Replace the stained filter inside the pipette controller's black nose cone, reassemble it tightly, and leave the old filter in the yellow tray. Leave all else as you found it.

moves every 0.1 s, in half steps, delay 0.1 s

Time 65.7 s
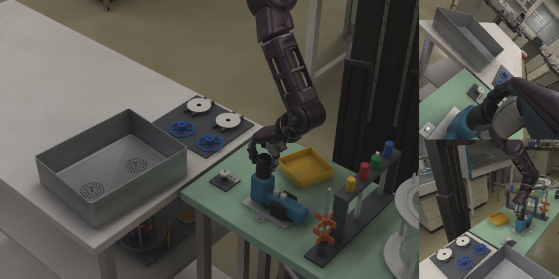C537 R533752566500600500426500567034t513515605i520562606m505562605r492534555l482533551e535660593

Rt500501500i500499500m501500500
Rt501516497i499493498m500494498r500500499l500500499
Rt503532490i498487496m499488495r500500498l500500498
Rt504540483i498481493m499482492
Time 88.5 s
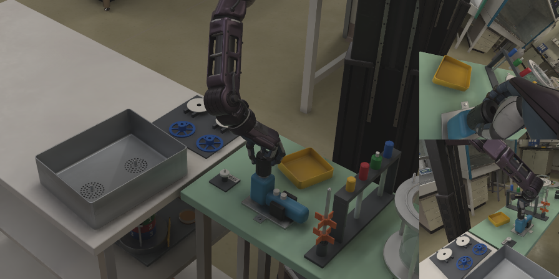C537 R533750566500600499600500508029t511518604i521560605m505559605r492536547l482535543e519661610

R502496501502448501500
R502494501500466500500
R502494501499482502500
hold
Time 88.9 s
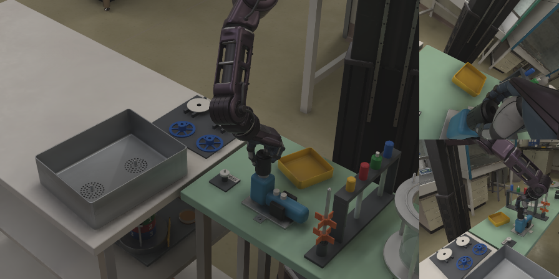C537 R532749566500600500592500540029t511518604i521560605m505559605r492536547l482535543e527664602

hold
hold
hold
hold
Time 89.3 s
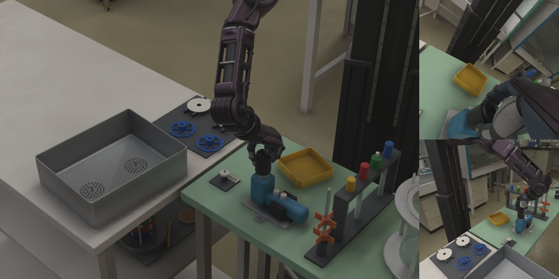C537 R532749566500600500592500540029t511518604i521560605m505559605r492536547l482535543e527664602

R506500502
hold
hold
hold
R501484502
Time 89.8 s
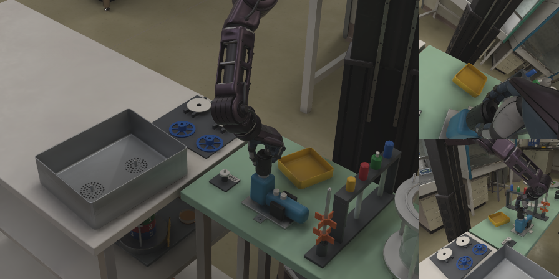C537 R533749566500600500592500540029t512518604i521560605m505559605r492536547l482535543e527664602

R501468502500502500500
R502456501500504500500
R504450501500508500500
R503448503500520500500e464450521
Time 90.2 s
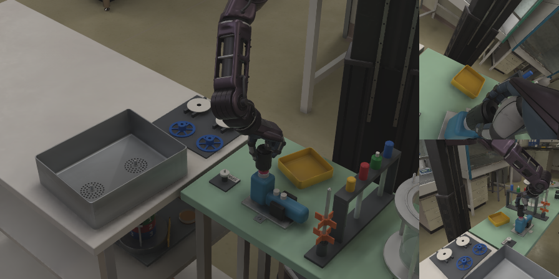C537 R533744566500600500592500539029t512518604i521560605m505559605r492536547l482535543e524659604

R502452507500532500500
R502466521500538500500
R504482535500540500500
R506500542501540498500
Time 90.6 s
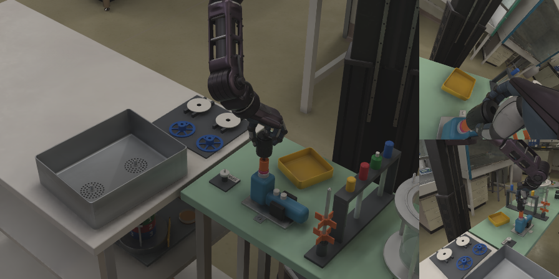C537 R533736567499600500598501522029t512518604i521560605m505559605r492536547l482535543e516650610

R506514542501540498500
R504524541500540500500e473512561
R504528537500538500500
R502532534498538499500
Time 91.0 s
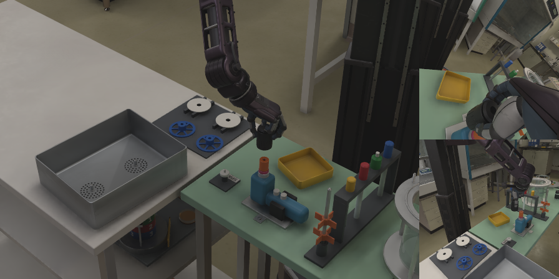C537 R533738575500600501600500494029t512518604i521560605m505559605r492536547l482535543e509649621

R503534532498540499500
R503536530500540500500
R504538528500540500500
R505540525500538500500
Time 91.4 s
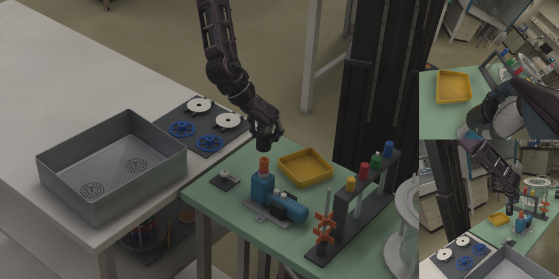C537 R533745582500600500594500467029t512518604i521560605m505559605r492536547l482535543e507652630

R504540522499538502500
R502540520499540502500
R503542518500540500500
R504544516500540500500
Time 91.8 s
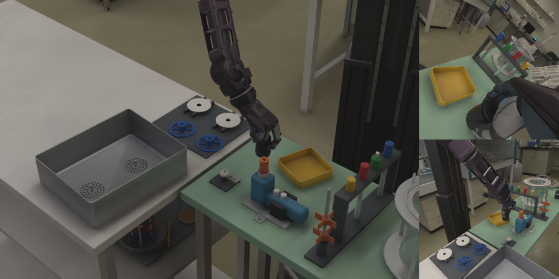C537 R534754587500600500580500440029t512518604i521560605m505559605r492536547l482535543e507657637

R502544513500538500500
R503544509498538501500
R502544507498538501500
R503544505500540500500
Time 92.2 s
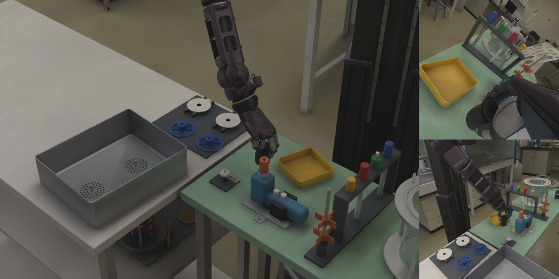C537 R534762589500600500564500423029t512518604i521560605m505559605r492536547l482535543e508663640

R501542502500538500500
R504536501500524500500
R502528501499510502500
R502518501
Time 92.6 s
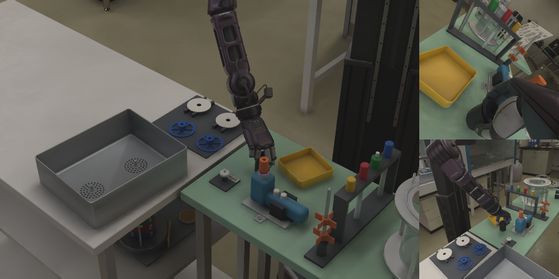C537 R534771590500600500544500410029t512518604i521560605m505559605r492536547l482535543e512673645

R502514501t501519495i498487497r500501499
hold
R502502499
hold
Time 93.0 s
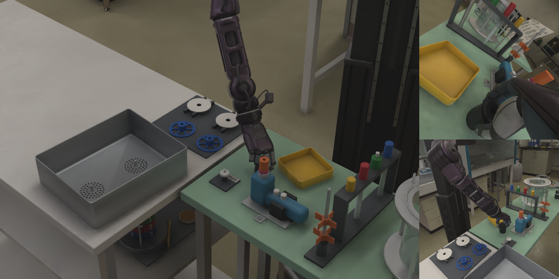C537 R534774590500600500543500410029t511518604i520559605m505559605r492536547l482535543e513675645

hold
Rt501510498i499494499m500495499
R502498499500502500500t501500500i500501500m500500501
Rt500498500i500502500m500502500
Rt500496500i500504500m500504500
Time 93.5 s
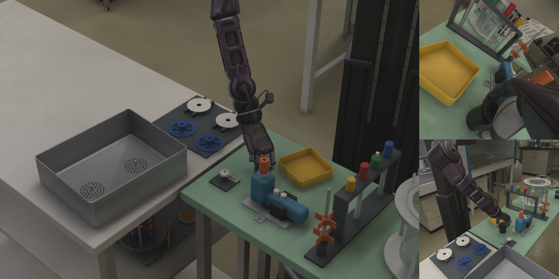C537 R534774589500600500543500409031t511516604i520560605m505560606r492536547l482535543e513675645

Rt500491500i500511500m500510499r500500501l500500501
Rt501492500i500509500m500510500r500497503l500499503
Rt502496500m500507500r500499504
R502498501r500498506l501498504
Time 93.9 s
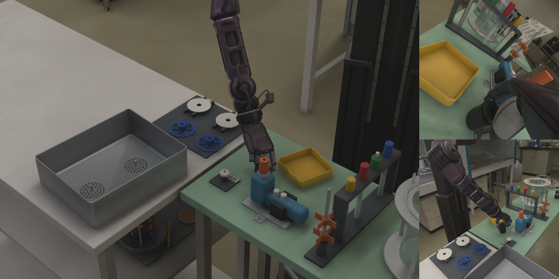C537 R534774589500600500542500409047t511509604i520568606m505568605r492536548l482535544e513675645

R502488501l500500503
R500474500r500499504
R501448498500502500500l500500501
R501424498500504500500t500504500i499497500m500496500r500500502l501499502
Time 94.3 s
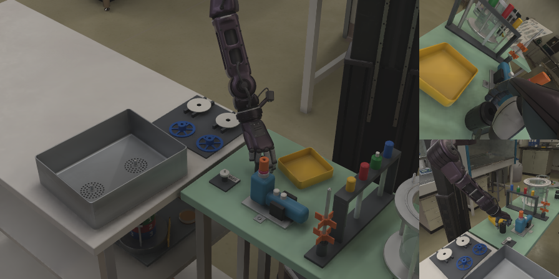C537 R534770590500600500542500409049t512508604i520570605m505570605r492534554l482534548e511670645

R502404492500508500500t500506500i499495500m500495500
R503394484500510500500
R501398463500512500500t500505500i500495500m500495500
R500412439501514498500t500504500i500498500m500498500
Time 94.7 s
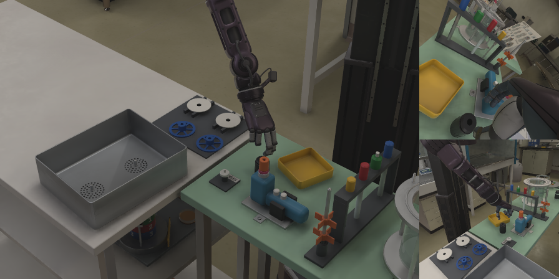C537 R534754588500600500538500408040t512513604i520566605m505566605r492534556l482533550e506657645

R498442416501514498500t500501500i500498500m500498500
R497476405502512501500t501505499i500496499m500497499r500500499
R497500420501508502500t500500501i500499500m500499500r499500500
R500508444500506500500t500499500
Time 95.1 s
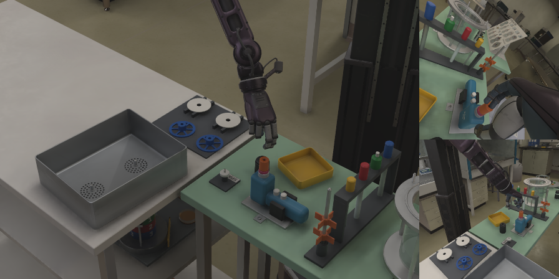C537 R533742571500600500529500404032t513517604i520562605m505562605r492534555l482533550e506647630

R500506471
Rt500499500
Rr501500500
hold
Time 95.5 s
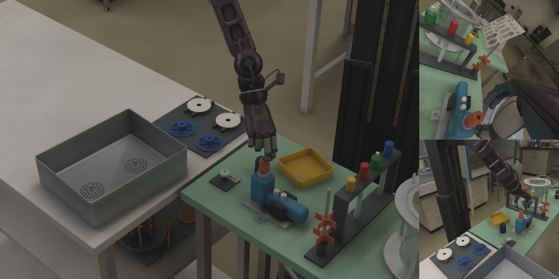C537 R533743566500600500527500404034t512515604i520563605m505563605r491533556l482533550e507648627

hold
R502514501499500502500
R502526501
R502534501
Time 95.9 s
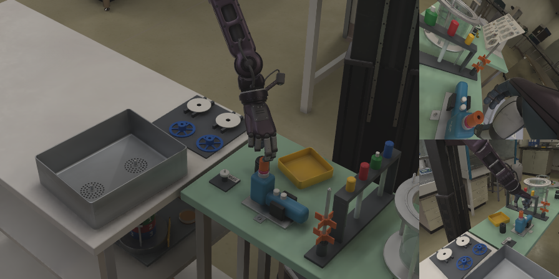C537 R533744566500600500527500404034t512516605i520563605m505563605r492534556l482533550e507649627

R502534499
R502528499
R504518501
R502508501
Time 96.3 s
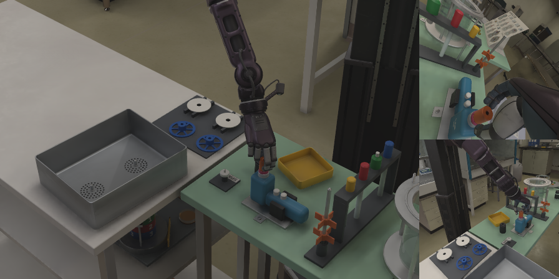C537 R533751566500600500527500404034t512516605i520563605m505563605r492534556l482533550e509655626

hold
hold
Rt500505500i500495500m501495500
hold
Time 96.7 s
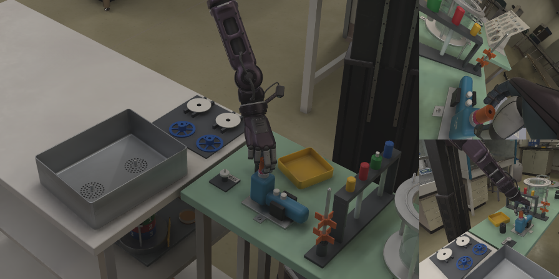C537 R533752566500600500527500404034t512516605i520563605m505563605r492534556l482533550e509656627

Rt500505500i500494500m500495500
Rt500505500i500494500m500495500
Rt500505500i500494500m500495500
Rt500505500i500494500m500495500
